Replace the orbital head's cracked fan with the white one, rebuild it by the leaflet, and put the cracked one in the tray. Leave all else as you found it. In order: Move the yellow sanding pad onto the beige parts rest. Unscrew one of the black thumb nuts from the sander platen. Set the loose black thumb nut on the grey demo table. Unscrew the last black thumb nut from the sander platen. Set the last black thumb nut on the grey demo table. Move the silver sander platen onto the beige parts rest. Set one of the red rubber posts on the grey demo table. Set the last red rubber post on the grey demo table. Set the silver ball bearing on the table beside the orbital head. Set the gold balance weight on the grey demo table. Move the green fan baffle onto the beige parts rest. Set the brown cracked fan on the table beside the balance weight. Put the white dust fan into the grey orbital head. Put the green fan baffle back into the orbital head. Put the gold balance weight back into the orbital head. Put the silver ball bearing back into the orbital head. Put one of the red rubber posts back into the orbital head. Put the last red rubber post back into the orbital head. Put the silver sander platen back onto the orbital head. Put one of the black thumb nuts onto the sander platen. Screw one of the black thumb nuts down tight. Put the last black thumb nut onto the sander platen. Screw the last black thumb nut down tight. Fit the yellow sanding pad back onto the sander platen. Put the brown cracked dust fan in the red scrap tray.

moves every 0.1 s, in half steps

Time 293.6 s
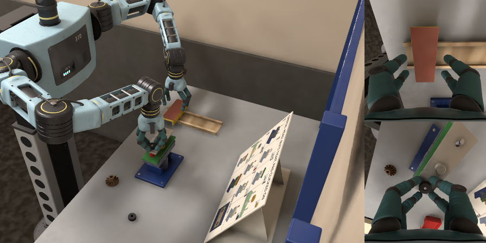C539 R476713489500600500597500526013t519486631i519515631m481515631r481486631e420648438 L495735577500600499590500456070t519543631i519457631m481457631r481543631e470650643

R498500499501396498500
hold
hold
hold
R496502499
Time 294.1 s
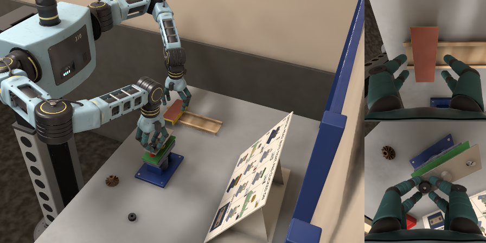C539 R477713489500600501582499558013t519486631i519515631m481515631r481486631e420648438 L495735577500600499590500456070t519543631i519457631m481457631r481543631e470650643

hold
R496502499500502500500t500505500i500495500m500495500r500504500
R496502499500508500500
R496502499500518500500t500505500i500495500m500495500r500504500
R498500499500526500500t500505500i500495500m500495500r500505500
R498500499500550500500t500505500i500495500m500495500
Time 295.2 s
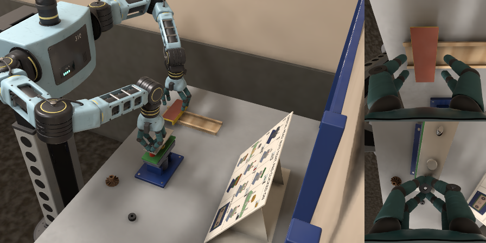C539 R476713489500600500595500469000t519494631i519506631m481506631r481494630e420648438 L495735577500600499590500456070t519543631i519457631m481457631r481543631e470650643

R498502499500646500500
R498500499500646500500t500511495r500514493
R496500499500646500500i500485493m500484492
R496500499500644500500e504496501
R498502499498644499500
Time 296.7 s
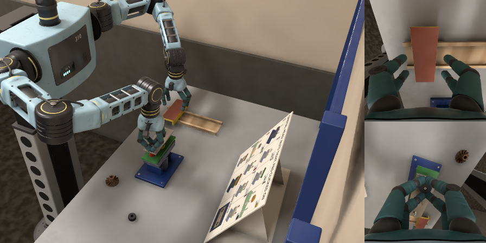C539 R476713489500600500402500522000t519495631i519506631m481506631r481495630e420648438 L495735577500600499590500456070t519543631i519457631m481457631r481543631e470650643

R496502499500644500500
R498502499500644500500e502494501
R498500499500646500500
R498500499500646500500
R496500499500646500500
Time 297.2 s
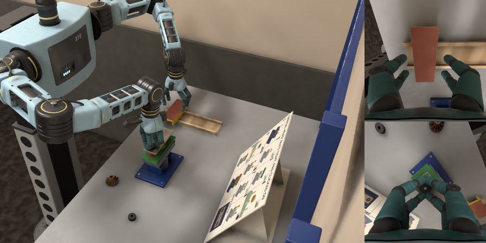C539 R476713489500600500467500594000t519495631i519506631m481506631r481495630e420648438 L495735577500600499590500456070t519543631i519457631m481457631r481543631e470650643

R496502499500646500500
R496502499500646500500
R498502499501620498500
R498500499501578498500
hold
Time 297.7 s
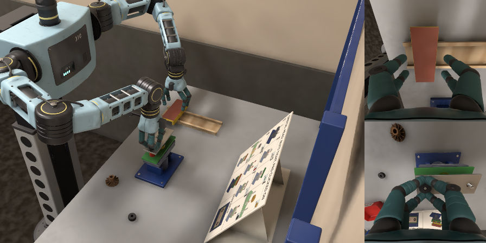C539 R476713489500600500546500589000t519495631i519506631m481506631r481495630e420649438 L495735577500600499590500456070t519543631i519457631m481457631r481543631e470650643

hold
hold
hold
R496502499500454500500t500508496i500489494m500488494r500510495
R496502499500408500500t500502499i500497499m500496499r500503499
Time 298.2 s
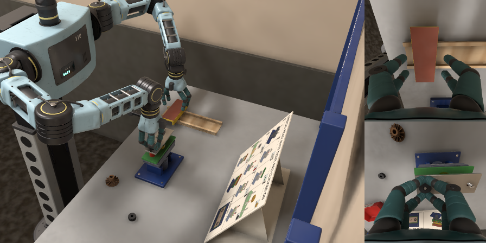C539 R476713489500600500539500592000t519495631i519506631m481506631r481494630e420649438 L495735577500600499590500456070t519543631i519457631m481457631r481543631e470650643

R496502499500370500500t500493500i500507500m500506500r500493500
R498500499500356500500t499491500i500508500m500509500r500492500
R498500499500352500500t499489501i500509501m500511501r500490501e505492504
R496500501500352500500m500510501
R496502501500352500500t500498500i500502500m500504500r500497500
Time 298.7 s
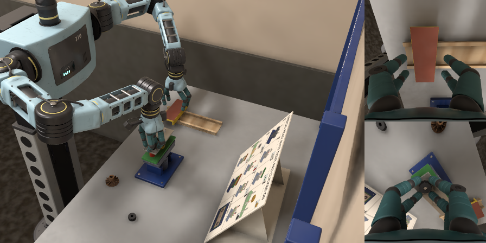C539 R476713489500600500444500583014t518485631i519514631m481516631r481485631e420648438 L495735577500600499590500456070t519543631i519457631m481457631r481543631e470650643

R496502499500350500500m500501500
R498502499500350500500m500498500
R498502499500350500500
R498502499500352500500
R496500499501352498500
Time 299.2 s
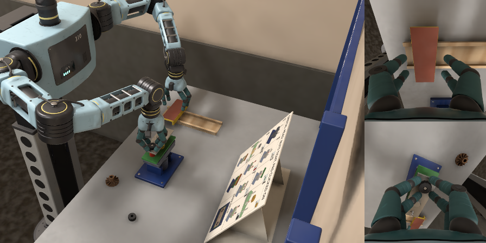C539 R477713489499600500400499493013t518485631i519514631m481515631r481485631e420649439 L495735577500600499590500456070t519543631i519457631m481457631r481543631e470650643

R496500499501352498500
R496500499501350498500
R496502499500350500500e502494501
R498502499500350500500
R498502499500352500500
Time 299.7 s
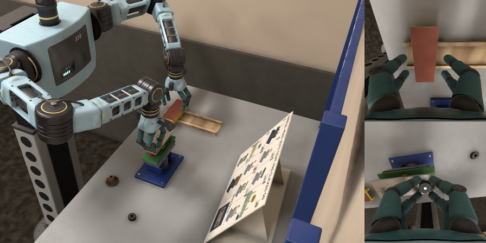C539 R476713489499600500456500410013t518485631i519514631m481514631r481485631e420648439 L495735577500600499590500456070t519543631i519457631m481457631r481543631e470650643

R498500499500352500500
R496500499500352500500
R496502499500352500500
R496502499500350500500
R498502499502350501500
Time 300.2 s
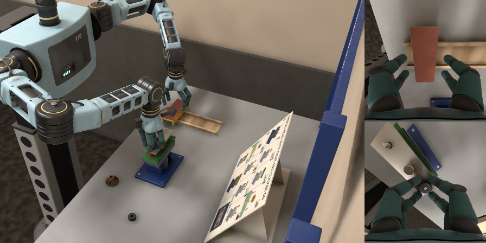C539 R476713489500600499555500416013t518485631i519514631m481514631r481485631e420648439 L495735577500600499590500456070t519543631i519457631m481457631r481543631e470650643

R498502499502350501500e501494498
R498502499502352501500
R496500499500352500500
R498500499500352500500
R498500499500350500500
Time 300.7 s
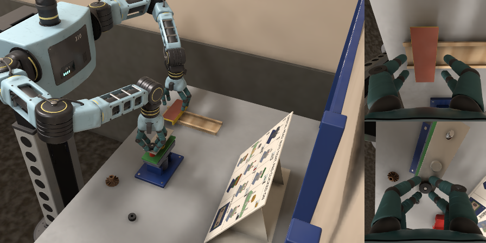C539 R476713489500600500600500505013t518485631i519515631m481514631r481485631e420648439 L495735577500600499590500456070t519543631i519457631m481457631r481543631e470650643

R498502499500358500500
R496502499500398500500
R496502499500442500500
hold
hold
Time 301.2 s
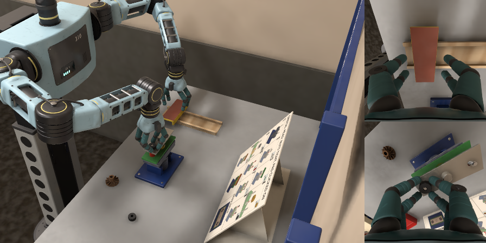C539 R476713489500600500582500557013t518485631i519515631m481514631r481485631e420648438 L495735577500600499590500456070t519543631i519457631m481457631r481543631e470650643

hold
hold
R498500499500506500500t500504500i500496500m500494499r500504500
R498500499500514500500
R498500499500522500500t500504500i500496500
R498502499500534500500t500504500i500495500m500496500r500504500
